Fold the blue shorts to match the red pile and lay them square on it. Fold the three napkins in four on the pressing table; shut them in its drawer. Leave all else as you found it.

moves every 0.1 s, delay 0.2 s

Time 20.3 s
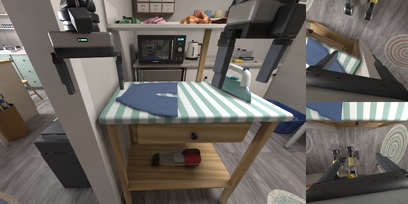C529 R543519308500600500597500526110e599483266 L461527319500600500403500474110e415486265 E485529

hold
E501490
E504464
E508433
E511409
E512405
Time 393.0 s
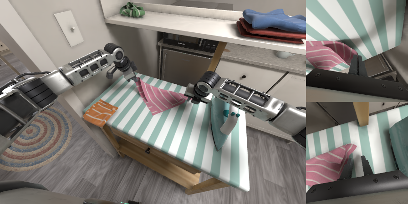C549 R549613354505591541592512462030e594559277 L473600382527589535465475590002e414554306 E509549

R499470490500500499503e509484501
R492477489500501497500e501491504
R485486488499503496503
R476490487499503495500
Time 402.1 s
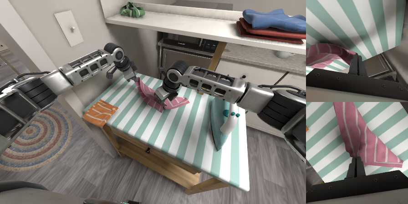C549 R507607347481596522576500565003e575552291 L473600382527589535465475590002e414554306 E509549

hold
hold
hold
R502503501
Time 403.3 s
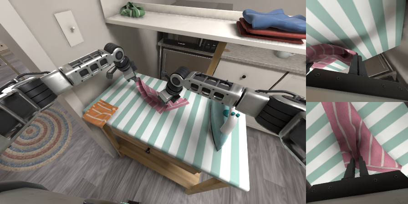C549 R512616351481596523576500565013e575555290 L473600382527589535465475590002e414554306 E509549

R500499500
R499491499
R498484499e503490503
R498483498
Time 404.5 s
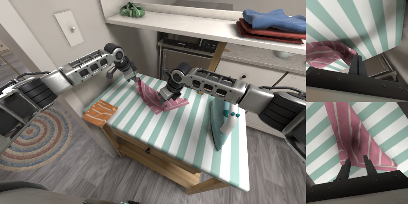C549 R512611351481596522576500565037e576553290 L473600382527589535465475590002e414554306 E509549

R485500488501502499494
R485501488
R486501489501502499495
R488500491500503499500
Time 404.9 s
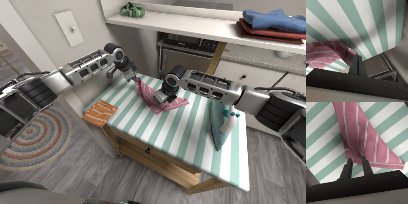C549 R506611346482596524578499563028e574553291 L473600382527589535465475590002e414554306 E509549

R491501493500503500500
R494507495
R496513496
R499515499
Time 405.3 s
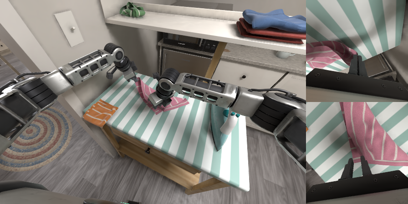C549 R502611343484596525580498560023e572554291 L473600382527589535465475590002e414554306 E509549

R502515502
R503511503
R504507503
hold
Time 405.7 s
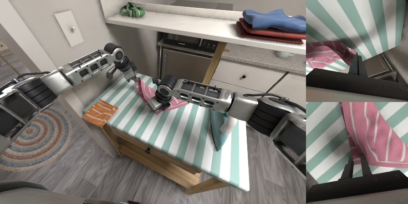C549 R501618342484596525580498560023e571557290 L473600382527589535465475590002e414554306 E509549

R501502500
hold
R500500500
hold
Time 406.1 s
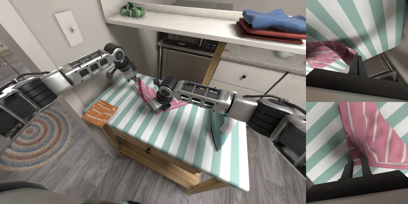C549 R502619343484596525580498560023e571558290 L473600382527589535465475590002e414554306 E509549

R500500501501500499500
R501501501
R500502501
R500502501
R500502500
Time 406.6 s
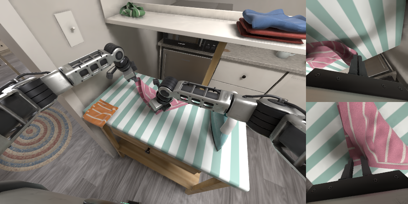C549 R502619343485595526580497560023e571558290 L473600382527589535465475590002e414554306 E509549

R500502500
R500503501
R500502501500500500504
R501502501
R502502501500500500505
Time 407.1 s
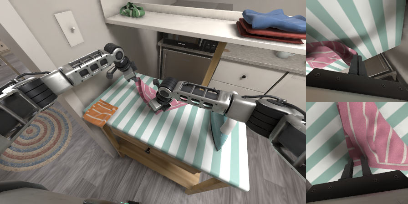C549 R502620344485595526580497560023e570558290 L473600382527589535465475590002e414554306 E509549

R503502501
R503502502500500500505
R503502502
R503502502500500500505
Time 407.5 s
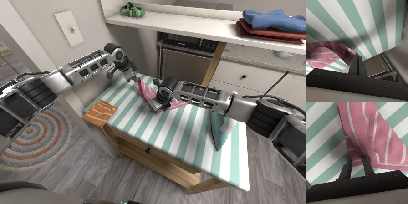C549 R503620344484595526580497560031e571558290 L473600382527589535465475590002e414554306 E509549

R503502502
R503502502500501500505
R503502502
R503502502499500499506
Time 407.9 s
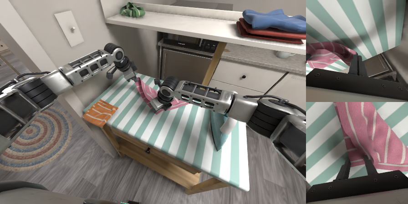C549 R504620345484595526580497560040e571558290 L473600382527589535465475590002e414554306 E509549

R504503502
R503502502500500500504
R503502502
R502502502
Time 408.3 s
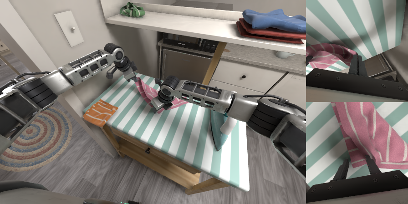C549 R505620346485596525580497560051e571558290 L473600382527589535465475590002e414554306 E509549

hold
hold
hold
hold
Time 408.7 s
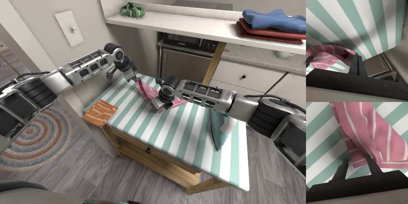C549 R505620346485595526580496560055e571558290 L473600382527589535465475590002e414554306 E509549

hold
R501502500
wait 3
R501503500499500501500
R501503501499500501494
R503503502
R504503502499500500488
R504503502
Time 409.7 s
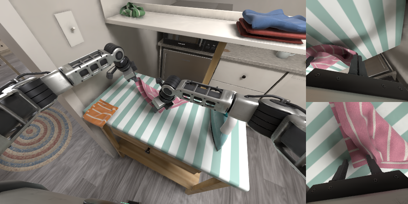C549 R506620347484595526580497560049e572558290 L473600383527589535465475590002e414554306 E509549

R503503502499500500493
R504503502
R503504502500500500494
R504503503
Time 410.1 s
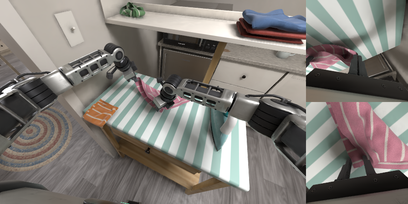C549 R507620347484596525580497560035e572558290 L473600382527589535465475590002e414554306 E509549

R504503502500500500494
R504504502500501499500
R504504502500501499494
R505503502500500499500
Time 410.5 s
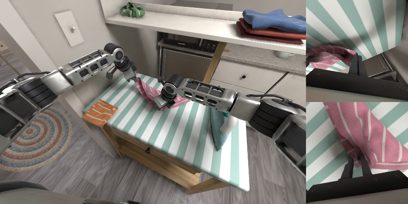C549 R508620348485595526580497560023e572558290 L473600382527589535465475590002e414554306 E509549

R504504502500500499494
R504504502
R504503502500500499497
R505503503
